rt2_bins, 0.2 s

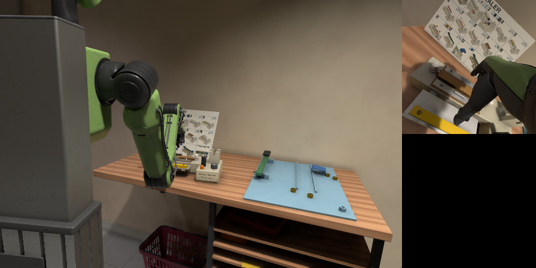R 551 -180 931, 5 -2 -100, 100 -7 5, 70, tips 15 -12 123, 16 104 124, 6 42 77, -10 41 66. Base. Camera -565 -400 1235, 98 9 -20, 10 -99 4

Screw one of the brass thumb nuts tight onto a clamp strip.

0 128 128 128 128 128 128 65 128 128 128 128 128 128 128 128 127 128 128 128 128 128 128
